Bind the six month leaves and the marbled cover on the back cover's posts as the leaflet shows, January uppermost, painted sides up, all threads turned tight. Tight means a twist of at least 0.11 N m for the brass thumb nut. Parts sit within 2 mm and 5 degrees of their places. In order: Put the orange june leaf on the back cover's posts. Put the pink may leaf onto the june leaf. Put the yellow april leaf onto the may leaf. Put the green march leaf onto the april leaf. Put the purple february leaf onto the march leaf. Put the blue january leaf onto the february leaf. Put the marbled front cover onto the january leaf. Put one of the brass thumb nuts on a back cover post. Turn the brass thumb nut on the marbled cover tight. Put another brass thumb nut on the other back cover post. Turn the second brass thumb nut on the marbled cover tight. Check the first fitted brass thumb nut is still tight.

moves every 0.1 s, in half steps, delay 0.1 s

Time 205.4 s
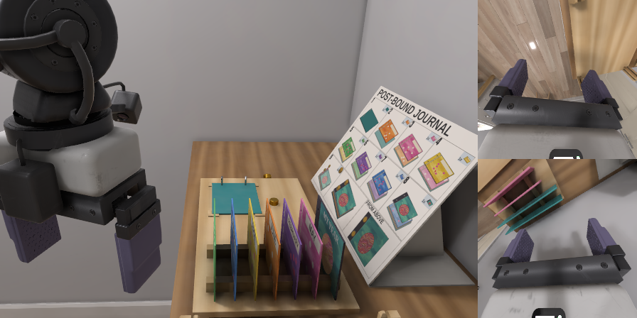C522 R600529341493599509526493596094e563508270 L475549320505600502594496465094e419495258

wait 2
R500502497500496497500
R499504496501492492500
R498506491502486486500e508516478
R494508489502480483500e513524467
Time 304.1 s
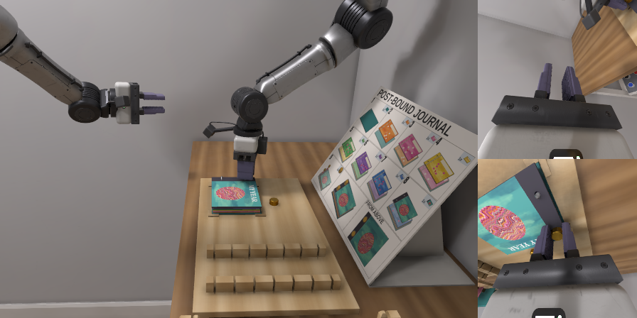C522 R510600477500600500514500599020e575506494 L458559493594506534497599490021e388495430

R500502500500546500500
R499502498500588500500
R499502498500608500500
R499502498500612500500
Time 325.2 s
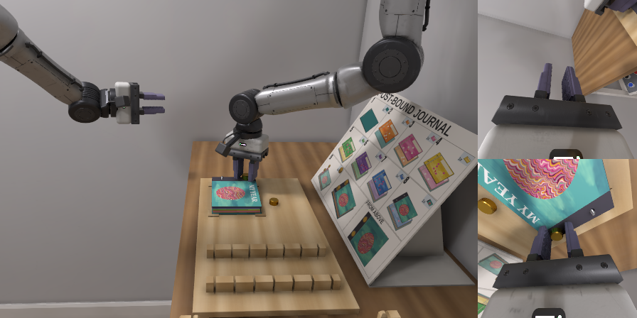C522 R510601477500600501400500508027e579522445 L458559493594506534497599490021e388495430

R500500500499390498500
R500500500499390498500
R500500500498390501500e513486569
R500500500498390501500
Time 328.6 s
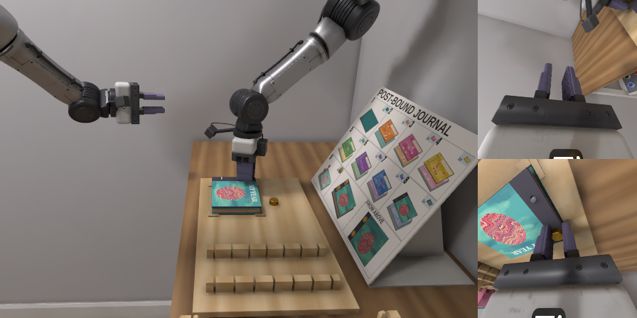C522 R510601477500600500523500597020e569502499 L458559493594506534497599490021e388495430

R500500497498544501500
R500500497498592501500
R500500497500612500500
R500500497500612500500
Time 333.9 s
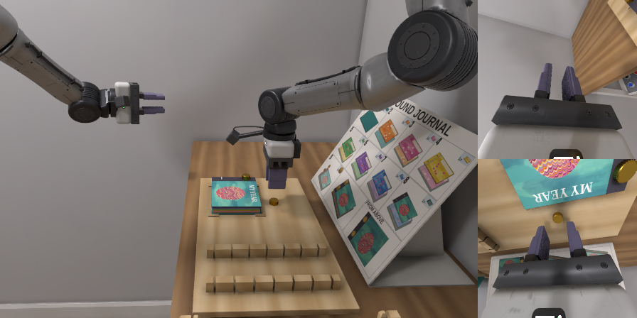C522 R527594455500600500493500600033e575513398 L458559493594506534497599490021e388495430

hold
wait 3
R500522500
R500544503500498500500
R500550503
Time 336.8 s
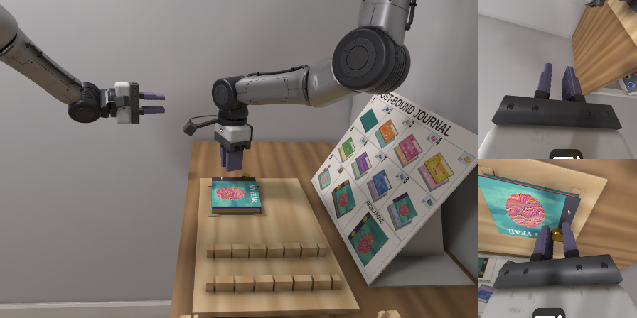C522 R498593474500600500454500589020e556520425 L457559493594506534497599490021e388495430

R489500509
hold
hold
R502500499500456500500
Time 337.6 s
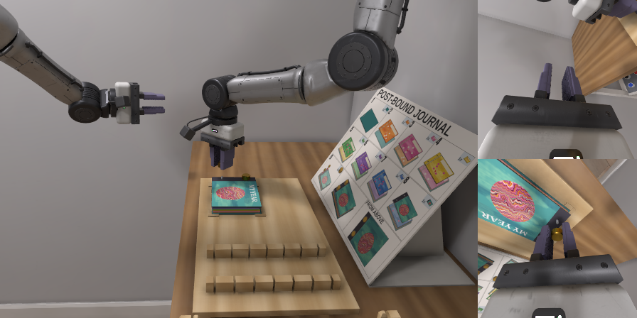C522 R495593475500600500411500545020e563522437 L458559493594506534497599490021e388495430

R503500500500394500500
R500500500500394500500e530500568
R500500500497396500500
R501500502497396500500
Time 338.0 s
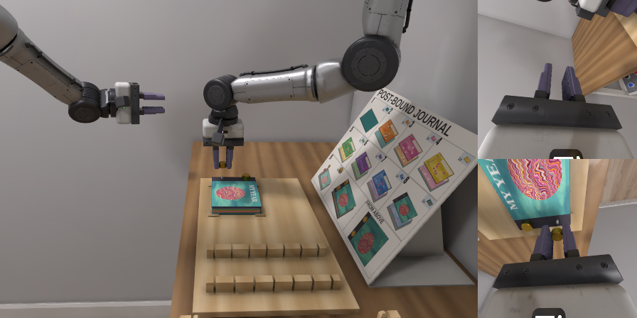C522 R496593475500600501405500469020e570522450 L458559493594506534497599490021e388495430

R500500500500394500500
R500500500500394500500
R500500500500394500500e507484568
R501500502500394500500
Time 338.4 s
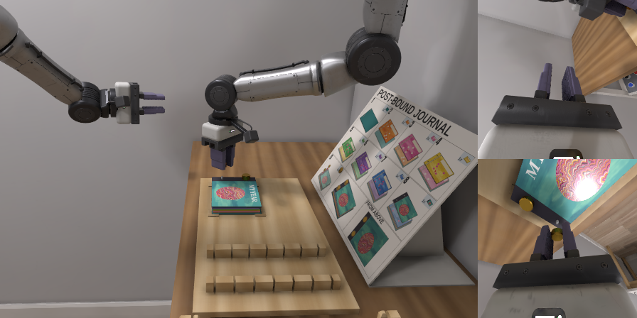C522 R496593475500600500455500411020e572520464 L458559493594506534497599490021e388495430

R501500502500394500500
R498500501497394500500
R498498501499396498500
R498498501500396500500
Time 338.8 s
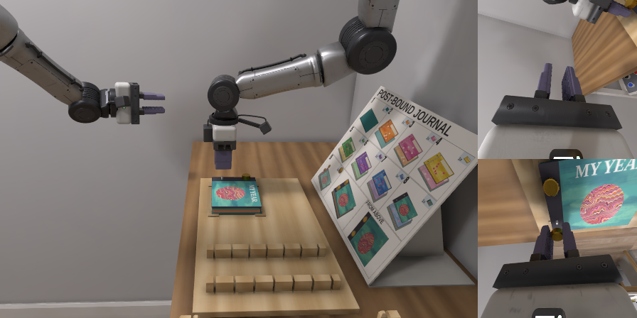C522 R496593476500600500532500405020e571515476 L458559493594506534497599490021e388495430

R499500498500394500500
R500500500500394500500e480470559
R500500503500394500500
R500498503499394498500
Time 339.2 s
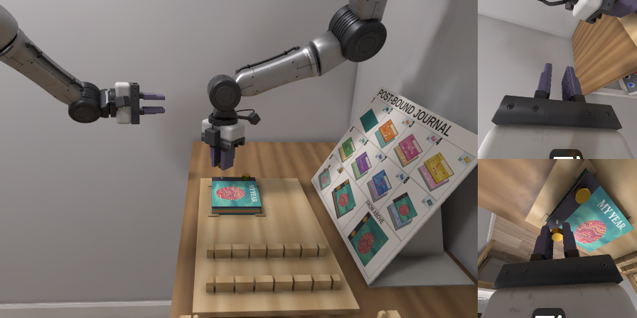C522 R496593476500600501589500455020e567509488 L458559493594506534497599490021e388495430

R499498498499394498500
R499500498498396501500
R500500500498394501500
R501500502500394500500
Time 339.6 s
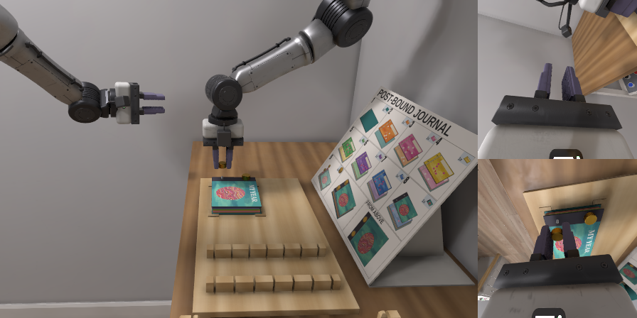C522 R496593476500600500595500531020e561503498 L458559493594506534497599490021e388495430

R498498501500394500500e471476525
R499500498500394500500e487490510
R500500497500394500500e483488511
R500500497500396500500
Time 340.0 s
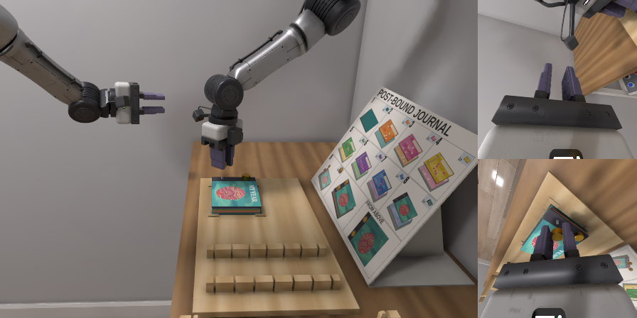C522 R496593476500600500545500589020e557499502 L458559493594506534497599490021e388495430

R498498501500402500500
R500500503500438500500
R500500500499476498500
hold
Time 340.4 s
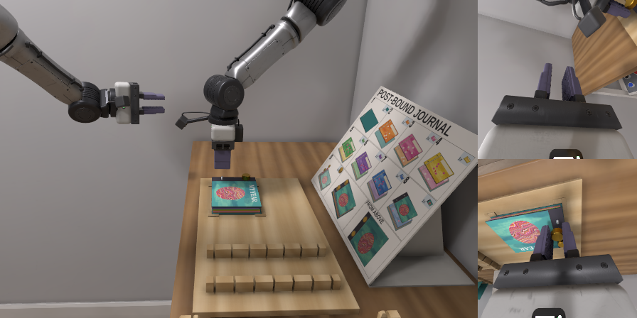C522 R496593476500600500489500599020e551494505 L458559493594506534497599490021e388495430

hold
R500512500
R500524500
R499526498
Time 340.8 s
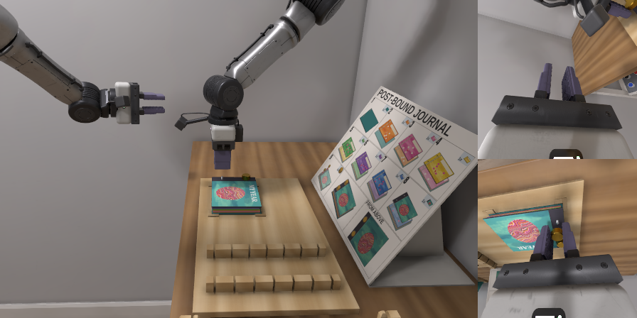C522 R496595476500600500489501599020e550495504 L458559493594506534497599490021e388495430

R500520500
R501514502
R500510500
R500508500
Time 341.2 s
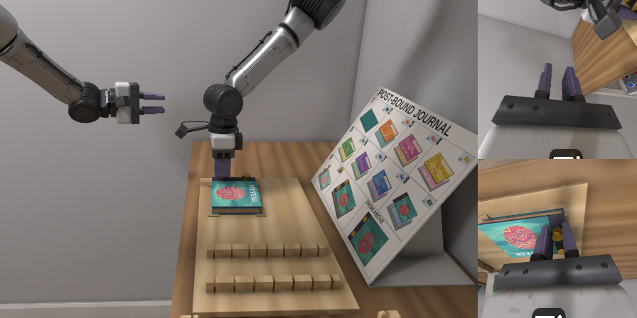C522 R496599476500600500489500599020e549497501 L458559493594506534497599490021e388495430

R500506500
R500504500
hold
hold
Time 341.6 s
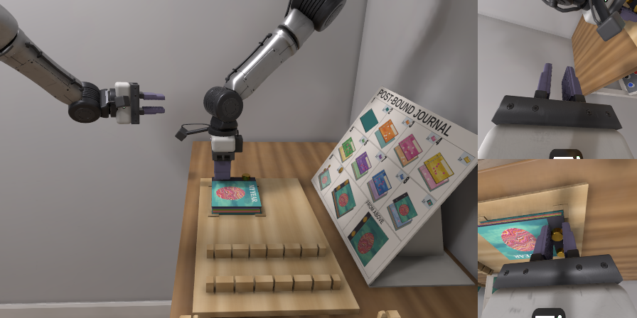C522 R496600476500600500489500599020e549497501 L458559493594506534497599490021e388495430

hold
R500502500
R500504500500508500500
R500504500500546500500
R499502498500588500500e550542466
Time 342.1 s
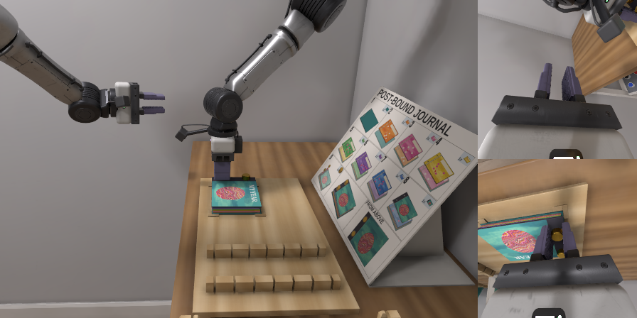C522 R495600476500600500503500600020e551499500 L458559493594506534497599490021e388495430

R500502500500608500500
R502502499500612500500
R500502500501614502500
R500502500500614500500
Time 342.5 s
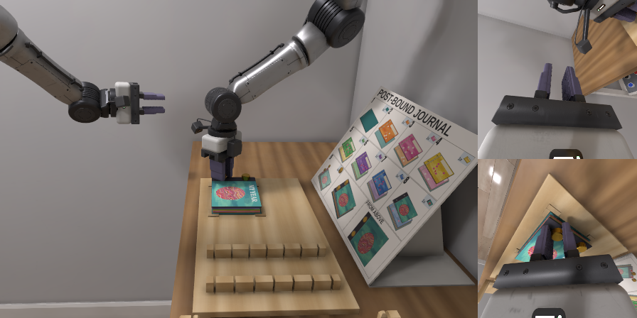C522 R495600476500600500581500558020e561507491 L458559493594506534497599490021e388495430

R502502499500614500500
R502500499500614500500
R502502499500612500500
R500500500500612500500
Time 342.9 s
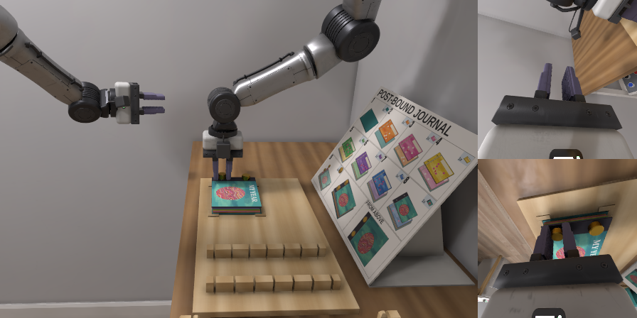C522 R496600476500600500599500489020e567514481 L458559493594506534497599490021e388495430

R500500500500614500500
R500500500500614500500
R500500500500612500500
R499500498500612500500
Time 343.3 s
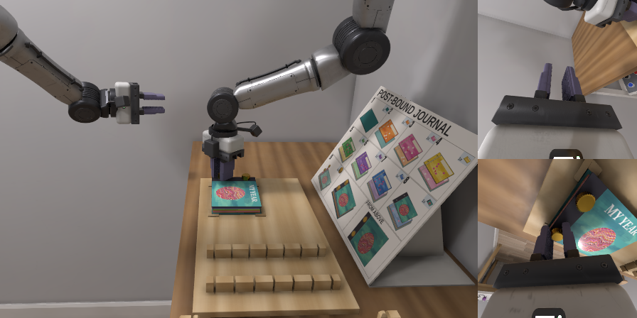C522 R496600476500600500558500419020e569519468 L458559493594506534497599490021e388495430

R499500498500612500500
R499500498500612500500
R499500498500612500500
R499500498500614500500
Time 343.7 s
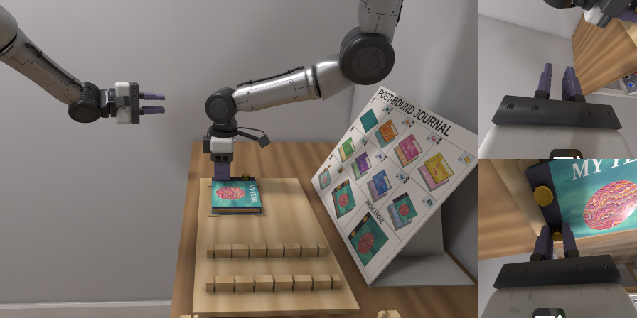C522 R496600476500600500480500402020e568522455 L458559493594506534497599490021e388495430

R499500498500614500500
R499500498500612500500
R499500498500610500500e475500446
R499500498500612500500
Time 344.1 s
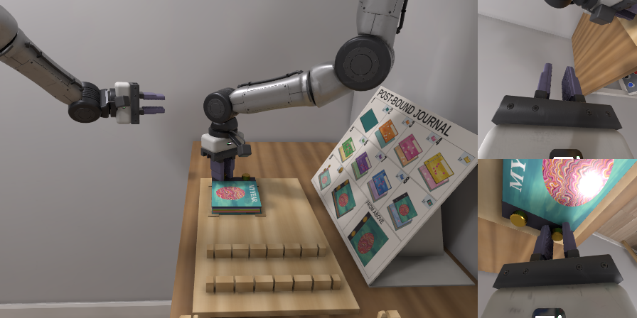C522 R496600476500600500414500449020e563522442 L457559493594506534497599490021e388495430

R499500498500614500500
R499500498500612500500e466492453
R500500500500610500500
R500500500500612500500e462490458
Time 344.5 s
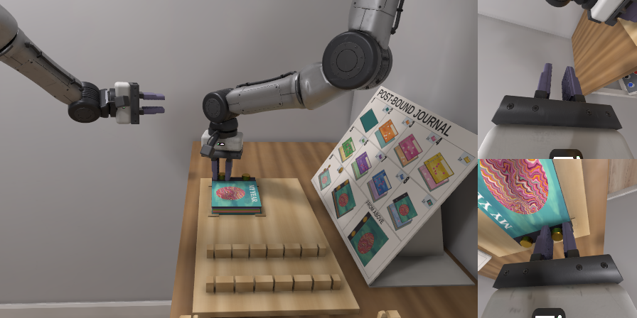C522 R496600476500600500405500530020e556521431 L458559493594506534497599490021e388495430

R500500500500612500500e468492469
R500500500500612500500e483496485
R500500500500612500500e501500502
R500500500500612500500e505502506
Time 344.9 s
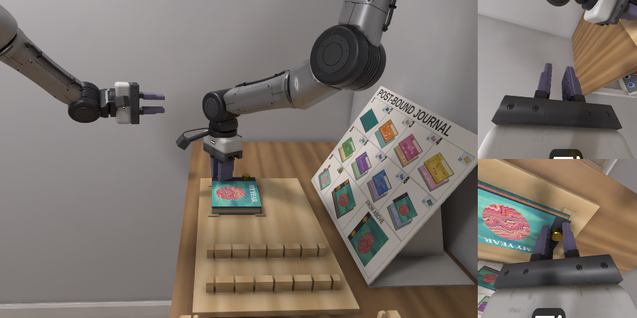C522 R496601476500600500458500591020e552520427 L457559493594506534497599490021e388495430

R500500500500612500500e498500501
R500500500500606500510e497498500
R500500500500572500508
R500500500500536500500e498500497
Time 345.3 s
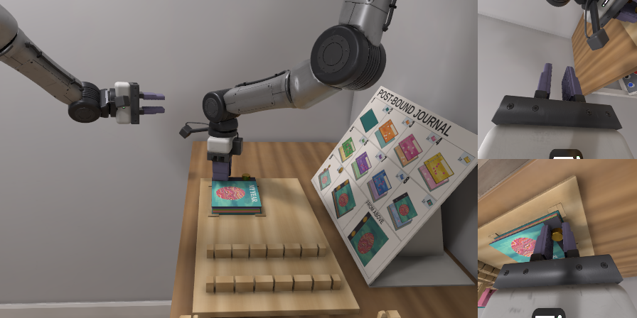C522 R496601476500600500528500596020e551519427 L458559493594506534497599490021e388495430

R500500500500514500500
hold
hold
hold
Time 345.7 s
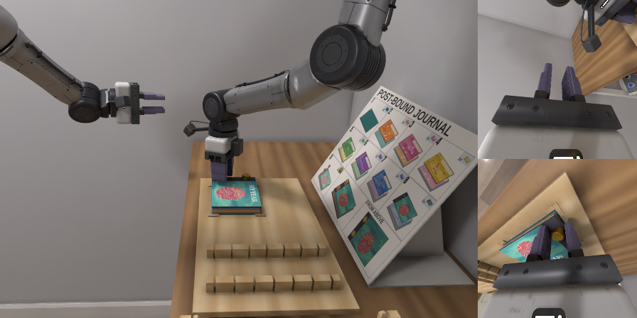C522 R496601476500600500534500594028e551520427 L458559493594506534497599490021e388495430

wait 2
R500500500500452500500
R500500500500406500500
R503500500500390500500e547512550
R500500500500388500500
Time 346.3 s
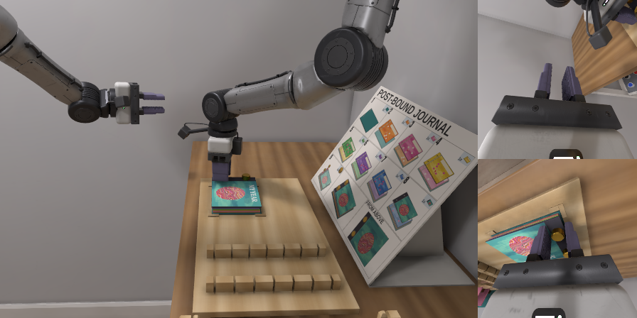C522 R495600476500600500491500600028e557521433 L458559493594506534497599490021e388495430

R500500500500388500500
R500500500498388501500e535504561
R501500502498388501500
R501500502500388500500
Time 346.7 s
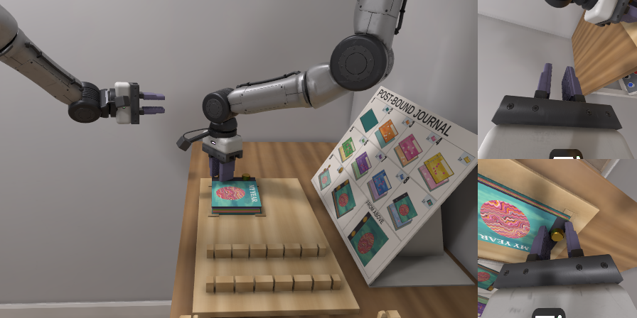C522 R496600476500600500420500560028e565522446 L458559493594506534497599490021e388495430

R499500498500388500500e521496562
R499500498500386500500
R502500503499388498500
R500500500499388498500
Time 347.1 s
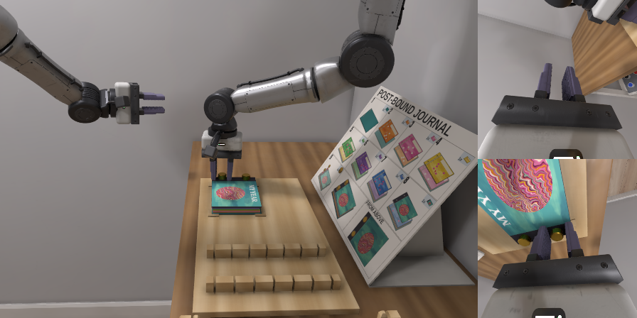C522 R496600476500600501404500471028e568521458 L458559493594506534497599490021e388495430

R500500500498388501500e505484565
R500500500498388501500
R501500502500388500500
R499500498499388498500
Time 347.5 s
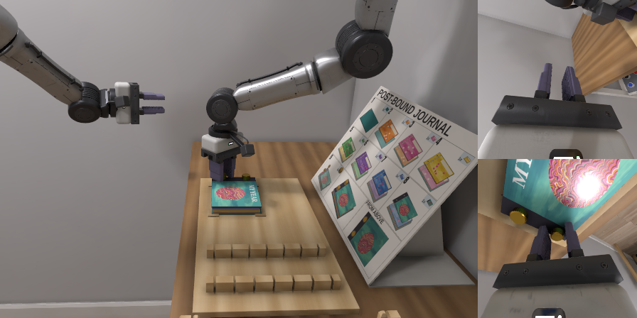C522 R496601476500600500448500415028e569517471 L458559493594506534497599490021e388495430

R498498501499388498500e487476561
R498498501500388500500
R500500500500388500500
R500500497497388500500
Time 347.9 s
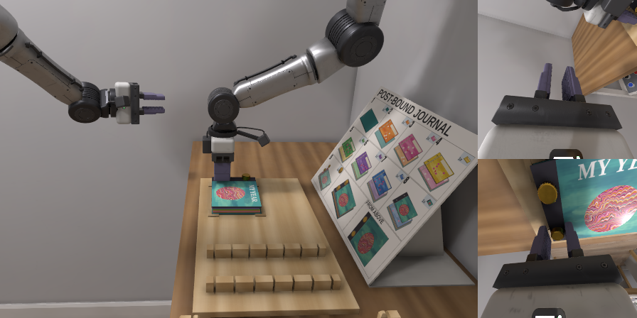C522 R496601475500600501538501408028e565513483 L458559493594506534497599490021e388495430

R498500501500388500500e474470551
R500500503500388500500
R500500500500388500500
R500498500499388498500
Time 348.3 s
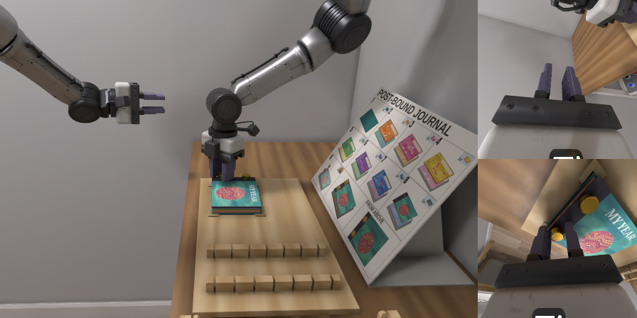C522 R496601476500600501590500457028e560506493 L458559493594506534497599490021e388495430

R500498500499388498500e477478523
R500500500500388500500e492490509
R502500499498388501500e500500500
R500500500500388500500e502502499
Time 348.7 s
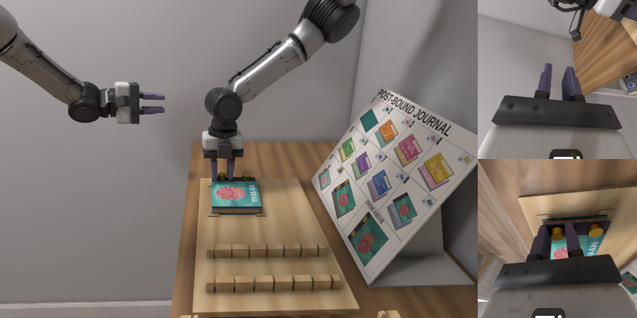C522 R496601476500600500593500537028e557503496 L458559493594506534497599490021e388495430

R500500500500388500500e502502499
R499500498500388500500e498500501
R500500500500388500500e489492509
R498500501500394500485
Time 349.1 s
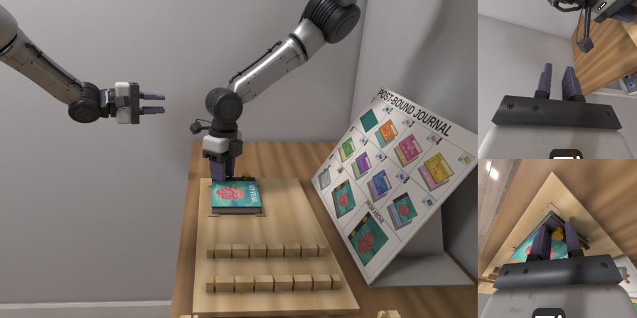C522 R496601476500600500535500594028e556503496 L458559493594506534497599490021e388495430

R498500501500426500500
R500500500500464500500
R502500499500488500500
hold
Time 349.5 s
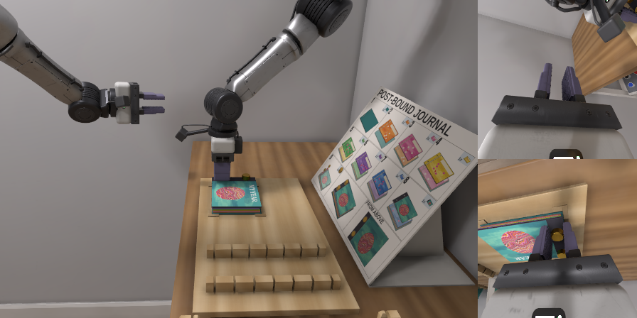C522 R495601476500600500490500599020e552500499 L457559493594506534497599490021e388495430

hold
hold
hold
R502500499500546500500
R502500499500592500500
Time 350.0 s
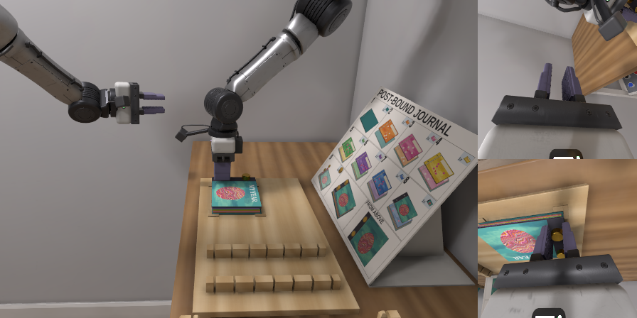C522 R495601476500600500511500599020e554501498 L457559493594506534497599490021e388495430

R502500499500612500500
R502500499500614500500
R502500499500614500500
R502500499500614500500
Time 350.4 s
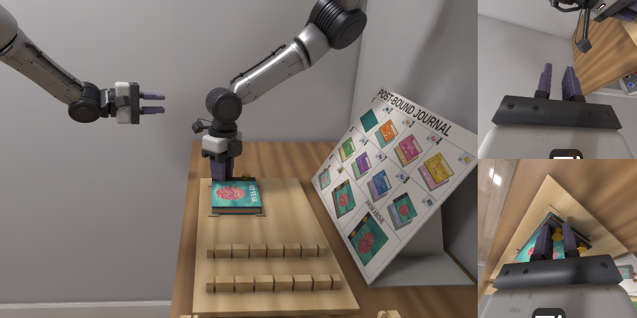C522 R496601476500600500574500567020e562508490 L458559493594506534497599490021e388495430

R500500497500614500500
R500500497498614501500
R502500499498614501500
R502500499500614500500
